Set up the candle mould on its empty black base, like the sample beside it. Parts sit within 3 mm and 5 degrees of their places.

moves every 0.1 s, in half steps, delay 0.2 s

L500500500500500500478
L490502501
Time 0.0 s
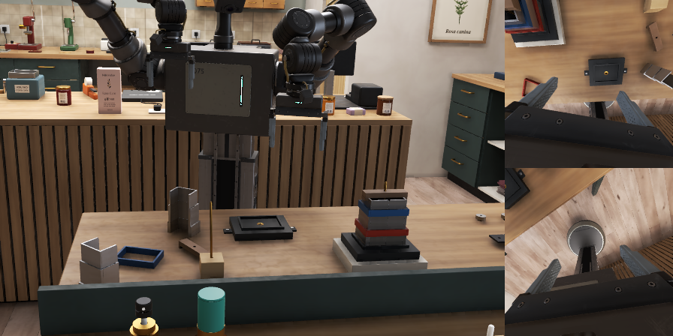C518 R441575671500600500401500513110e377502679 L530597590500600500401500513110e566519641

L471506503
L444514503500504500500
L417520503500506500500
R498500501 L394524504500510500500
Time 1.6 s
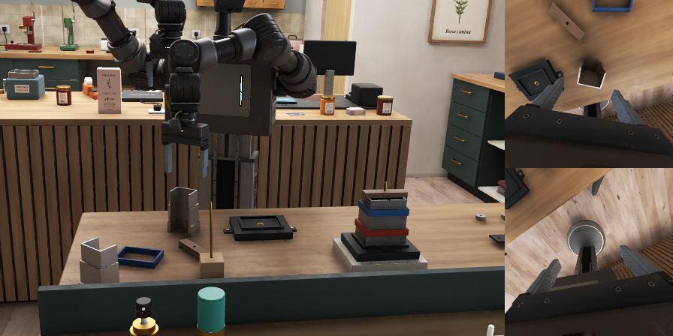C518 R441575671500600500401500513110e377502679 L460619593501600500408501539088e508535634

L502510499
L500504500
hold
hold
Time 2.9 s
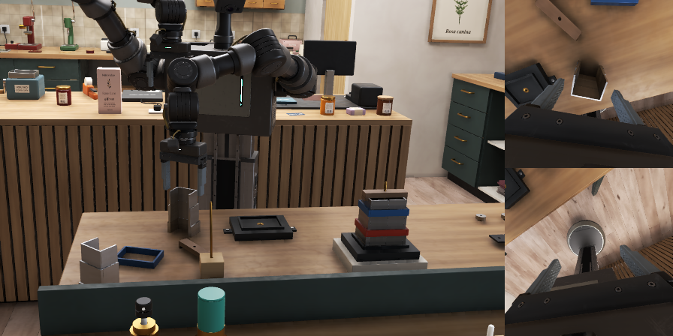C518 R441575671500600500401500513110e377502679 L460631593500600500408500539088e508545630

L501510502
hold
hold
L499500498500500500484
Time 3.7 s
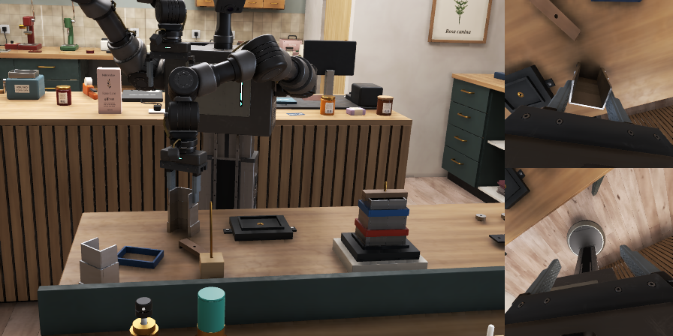C518 R441575671500600500401500513110e377502679 L460635593500600499408500539058e509547629

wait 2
L501482502500502500500
L501462502500506500500
L501444504500522500500
L501436510500542500500
L502434518500552500500
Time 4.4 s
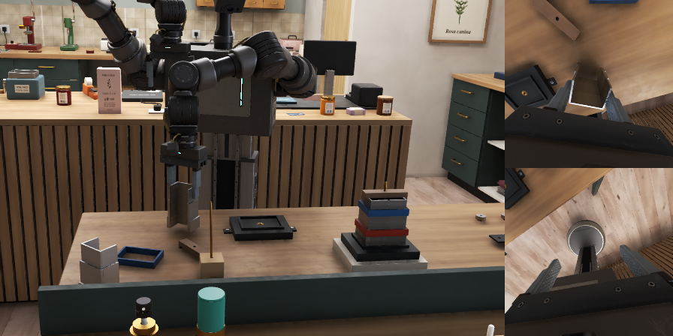C518 R441575671500600500401500513110e377502679 L460630593500600500409500542058e509545630

L501440525502552499500
L502450527502542499500
L501458525500530500500e510458518
L501466523500516500500e511466513
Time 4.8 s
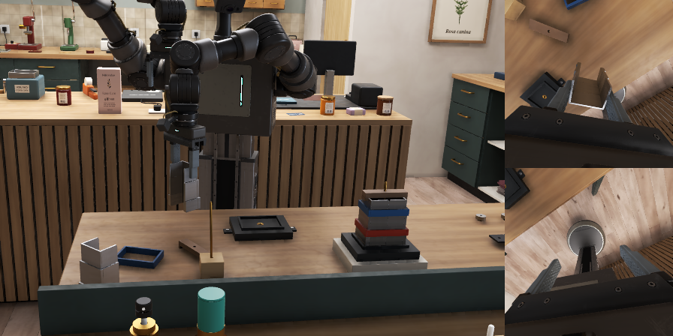C518 R441575671500600500401500513110e377502679 L460618597500600500430500571058e510535633

L500474521e507476510
L500486513
hold
hold
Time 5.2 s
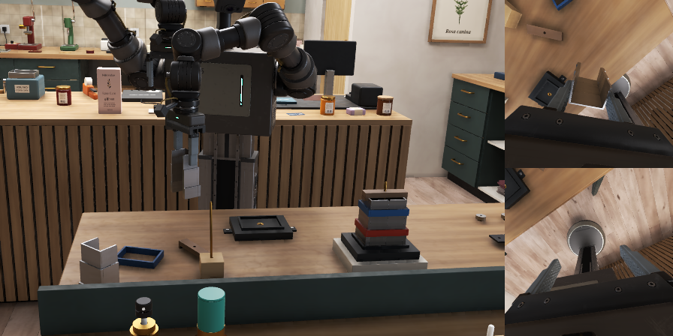C518 R441575671500600500401500513110e377502679 L460611602500600500438500578058e512528636

hold
B501500501
B506500508
B516500522
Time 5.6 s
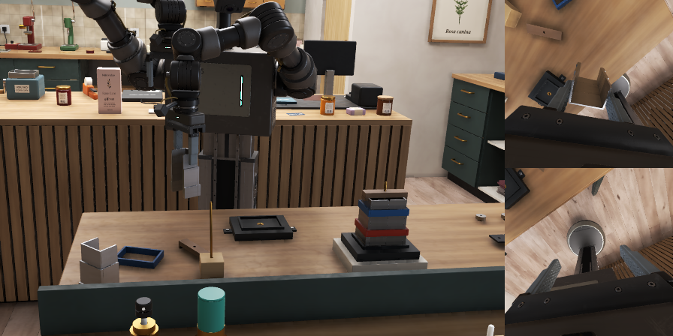C518 R441575671500600500401500513110e377502679 L460611602500600500438500578058e512527636

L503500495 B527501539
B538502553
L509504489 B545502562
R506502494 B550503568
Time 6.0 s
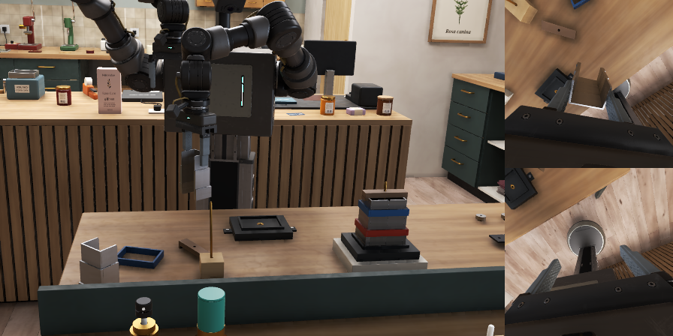C518 R446575661500600500400500505110e380502667 L470611594500600500431501573058e518527633

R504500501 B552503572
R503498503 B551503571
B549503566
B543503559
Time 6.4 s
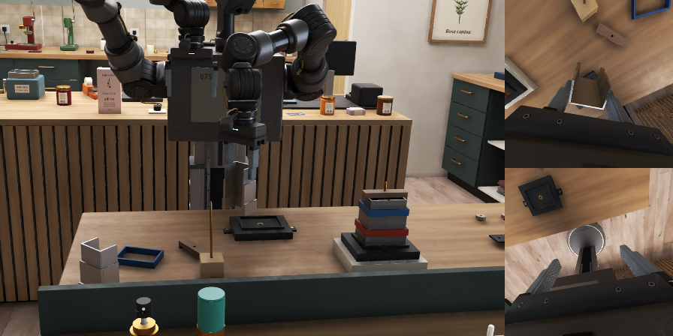C518 R463576634500600500401500485110e396502629 L500612573500600500418500558058e538527622

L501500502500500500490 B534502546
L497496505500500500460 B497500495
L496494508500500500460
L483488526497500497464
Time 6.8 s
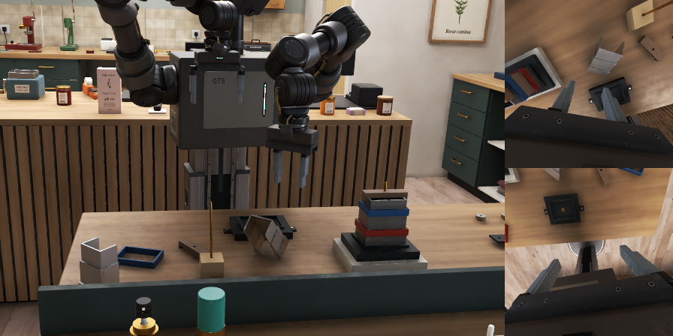C518 R480576615500600501405500470110e416502598 L526612561500600501410499544043e557527616

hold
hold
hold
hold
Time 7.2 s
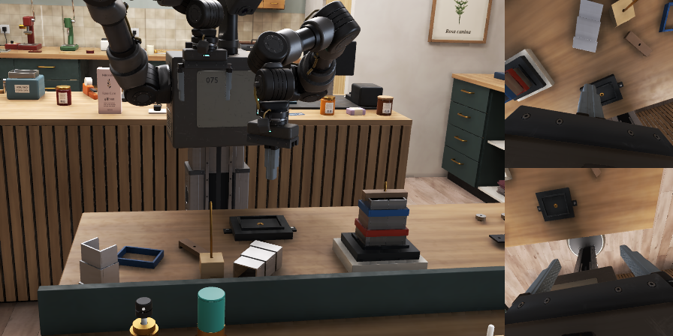C518 R470575625501600499403501475110e410501606 L514609568501600499413502549000e553525618

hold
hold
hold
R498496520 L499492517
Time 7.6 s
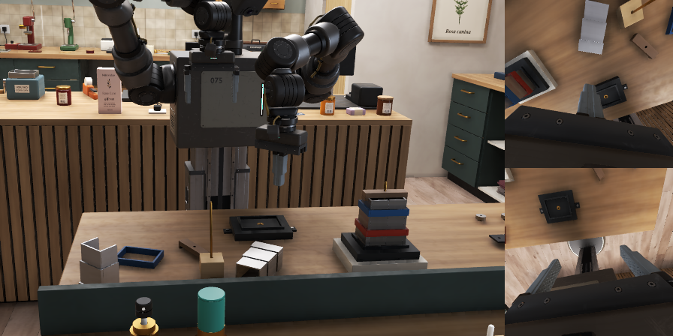C518 R474576619500600502403500475110e411502604 L518613563500600501412499548000e552527617

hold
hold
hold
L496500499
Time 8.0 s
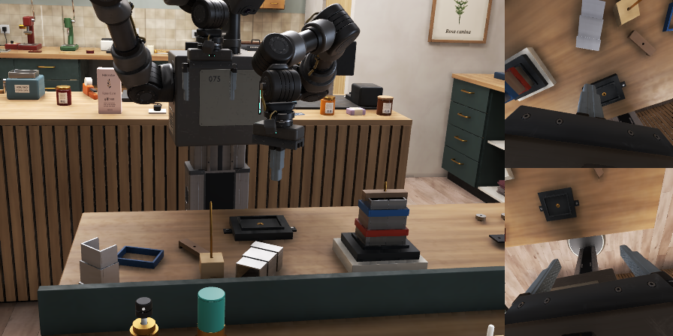C518 R474575623500600500403500475110e411502605 L518611566500600500413500548000e552527617

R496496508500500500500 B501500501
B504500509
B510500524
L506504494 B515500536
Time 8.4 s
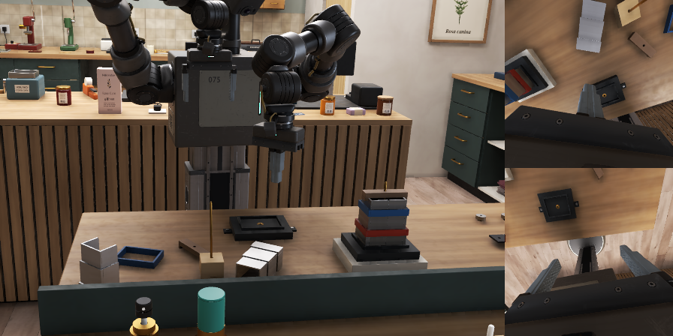C518 R473575622500600500403500474110e411502604 L517611565500600500412500548000e552527617

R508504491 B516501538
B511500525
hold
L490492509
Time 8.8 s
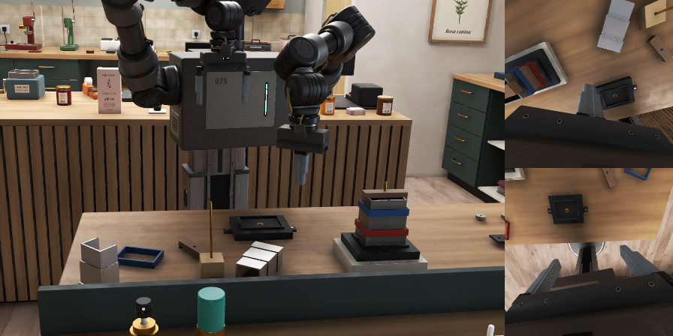C518 R484576614500600501406500465110e421502593 L533612563500600501408500539000e561527618

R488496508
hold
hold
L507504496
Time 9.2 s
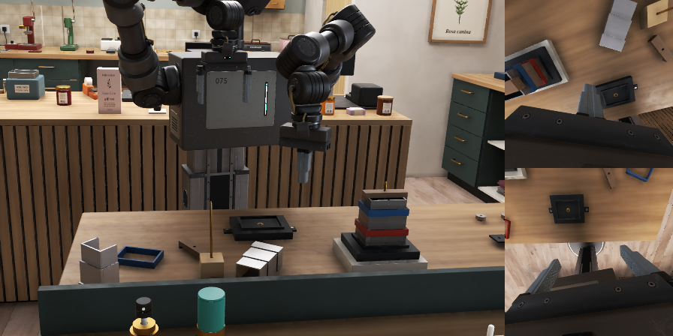C518 R483575616500600500406500465110e423502591 L532611564501600500408501539000e562527619

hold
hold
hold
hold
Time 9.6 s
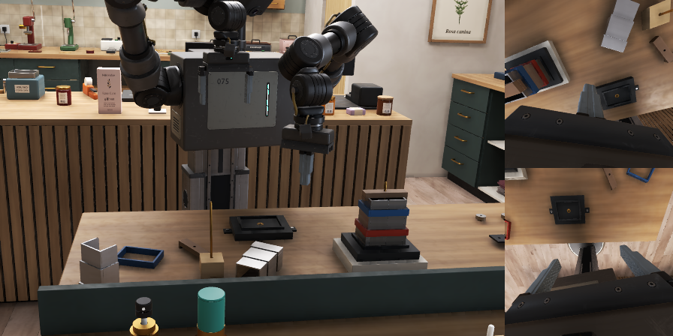C518 R484576615500600501406500465110e423502591 L534611563500600500408500539000e562527618

R507506481500502500467e497496503 L514504510500500500540
R510514463500508500500e495496506 L527508527500500500540
R514520445498524501500e501504496 L547512548500500500540
R516524430497542499500e506506494 L563518566500498500540
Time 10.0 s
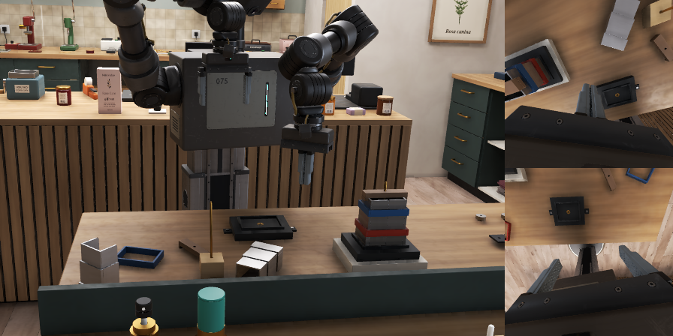C518 R484576612500600501406500466099e423502592 L535612565501600500408500539009e564527619

R518526423496564499500e511504495 L577522579500498500540
R518526423496582499500e518508490 L584526587501498502540
R516524430494590502500e522502497 L587526590501496502540
R514524431494596502500e527502498 L588526594502496499529
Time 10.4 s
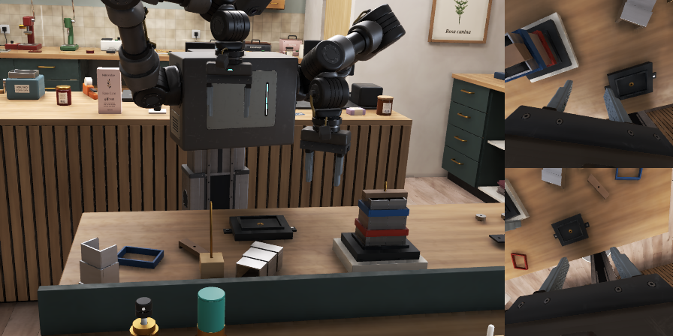C518 R487582598500600499400500501077e424502591 L548616579501600500408501538066e582526625

R513522433492596502500e531508492 L586526595502498499500
R511522436494594502500e534504496 L586524593502498499500
R511522434495594504500e538506494 L587526590500496500500
R513522435495594506500e541518485 L588530592
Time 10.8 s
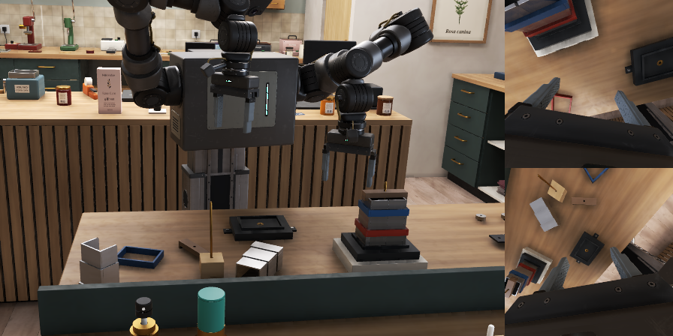C518 R490587584496600497423499564077e430504589 L566621599500600500407500536103e604527638

R514524437497594505500e544518488 L585534591502496499500
R514524437497594505500e545516490 L584540587
R512522438497594505500e543526482 L572546576502498499500
R512522439499592504500e545530482 L557550562
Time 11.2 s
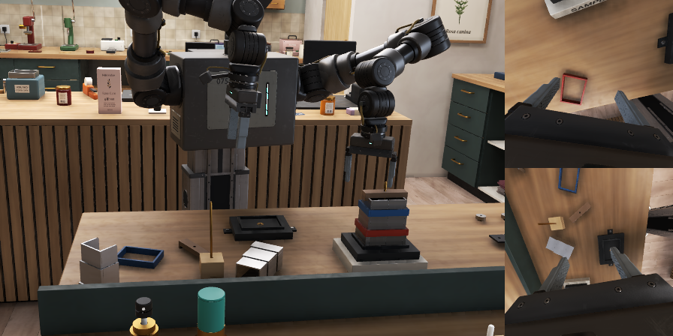C518 R493592570491600499482499598077e438506587 L584628618500600500406500534103e622532655

R511524436501594504500e546532486 L539552544e540554540
R514524437501592504500 L522548524e529554520
R514524439502592506500e545540482 L509538510e516540503
R514526439504594505500e547544481 L503526501
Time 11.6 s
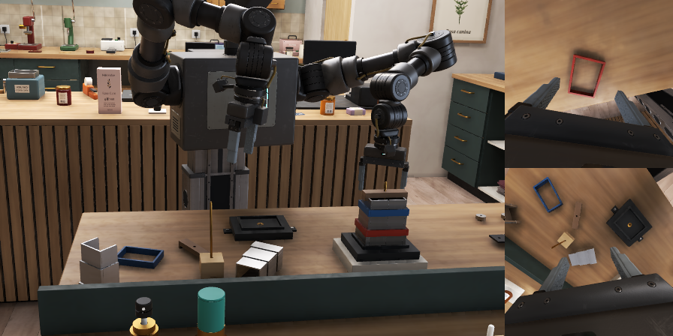C518 R496596557489599507548499588077e448512584 L595639630500600500406500533103e633541668

R514528439503594503500e541550479 L500514500
R515532441503592501500e533556477 L500506500
R514540445503592501500e523560474 L498504501
R513550448504590501500e514564471
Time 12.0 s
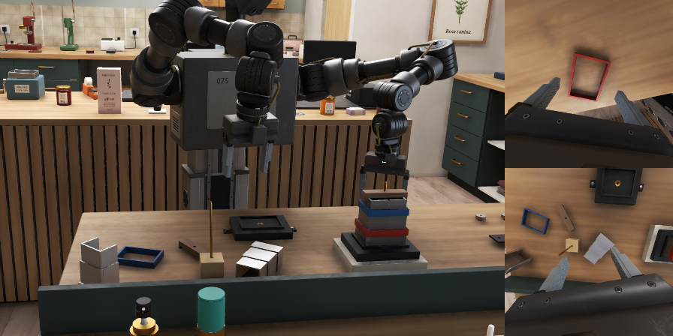C518 R499602544494599516593500537077e458522580 L596644631500600500406500533103e635547668

R513570448504586501500e508576466
R512588452504574499500
R508602466502548499500
R504604478500522500500 L500500500
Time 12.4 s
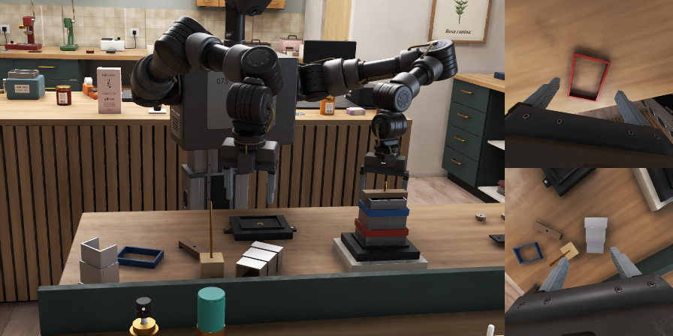C518 R502614533505598520596500474077e462536574 L596644631500600500406500533103e635548668

R501592489
R499572496497502499500
R499550498
R500532500
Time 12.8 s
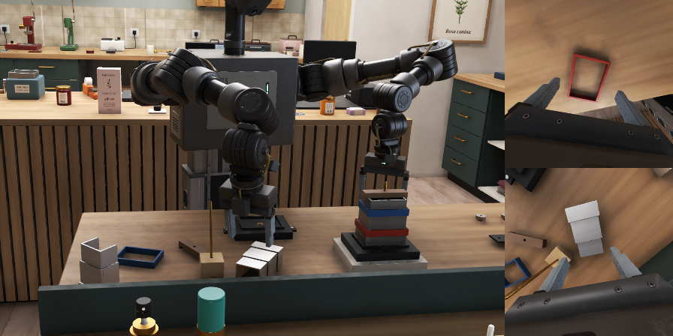C518 R503635529508598520591501458077e462553569 L596644631500600500406500533103e635548668

R500518500
R500508500
R500504500
hold
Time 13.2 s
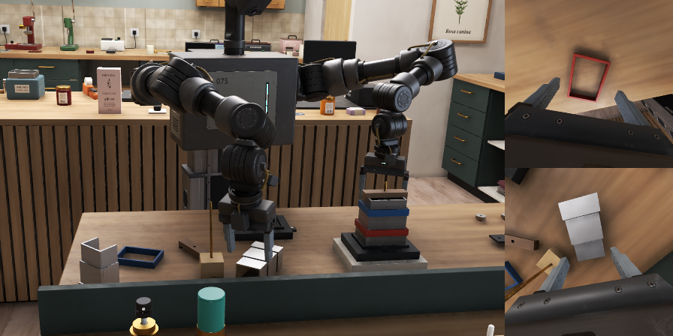C518 R503641529509598519591500458077e461558567 L596644631500600500406500533103e635548668

hold
hold
R503514501
R504528505
R504540507
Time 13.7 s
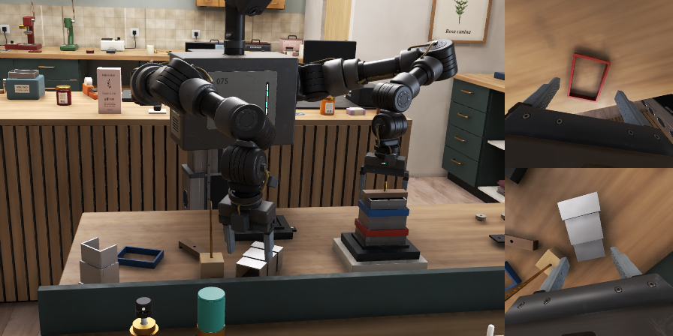C518 R503642528509598519591500458077e461559567 L596644631500600500406500533103e635548668

R504540507
R504532505
R502522506500500500491
R501512504
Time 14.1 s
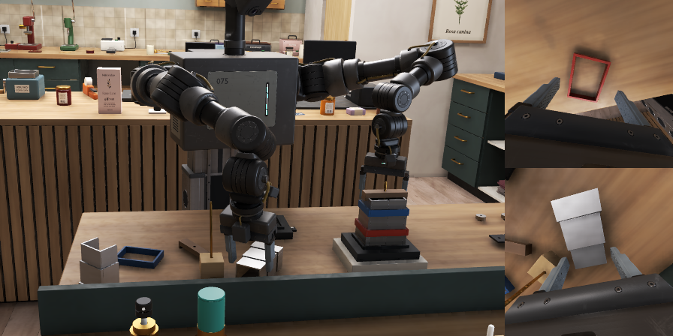C518 R504649530509598519591500458077e461563566 L596644631500600500406500533103e635548668

R501508502
R500504500
hold
R500500500500500500480
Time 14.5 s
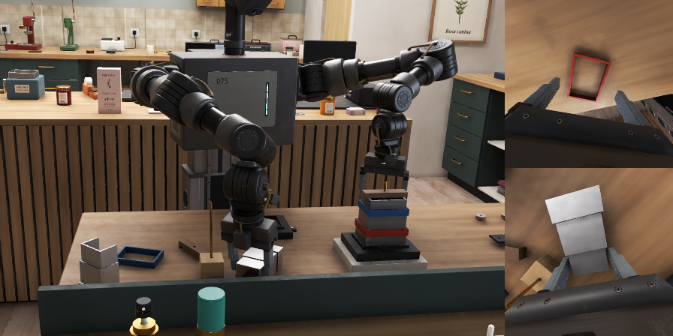C518 R504652530509598519591500458068e461565566 L596644631500600500406500533103e635548668

hold
hold
hold
hold
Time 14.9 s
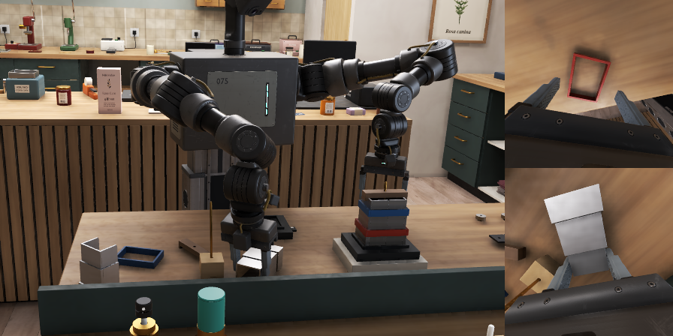C518 R504653530509598519591500458058e461565566 L596644631500600500406500533103e635548668

hold
R499480503
R499456503500498500500
R499422503498494501500
R499400504490486503500
R496398514475464508500
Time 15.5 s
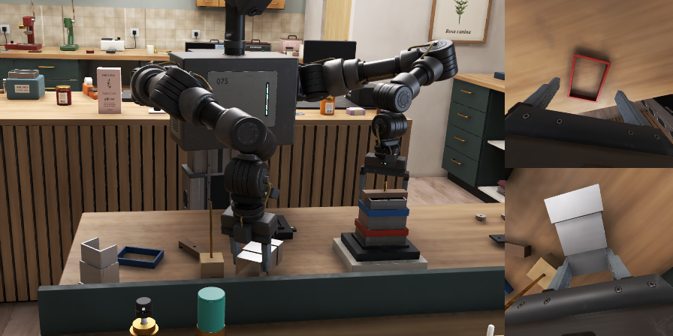C518 R504647530508598518591500459058e460562566 L596644631500600500406500533103e635548668

R493410525460440513500
R494434535452430509500e440418510
R495456545451430503500e430442505
R498474553448426495500e420460500
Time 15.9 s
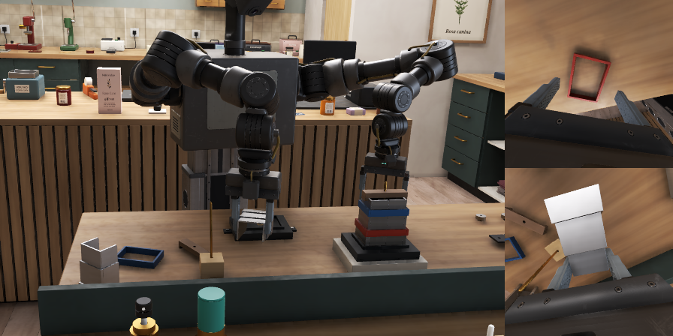C518 R503627534499600497599501490058e455543569 L596644631500600500406500533103e635548668

R501484563450422488500
R505490570452420480500
R508492573454422473500
R509492575459426469500
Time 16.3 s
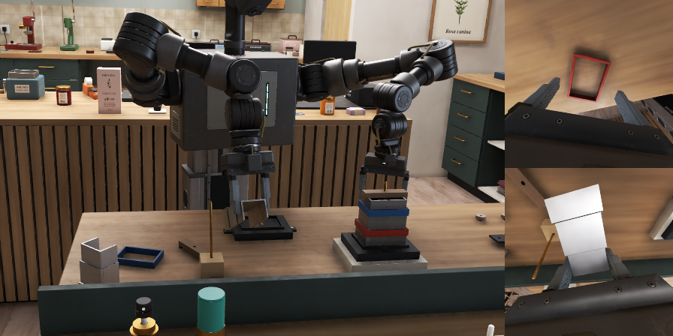C518 R503622545516591463590502543058e439534569 L596644631500600500406500533103e635548668

R509494575466428465500
R508494571473432462500
R504492568479436460500
R504490568481438460500
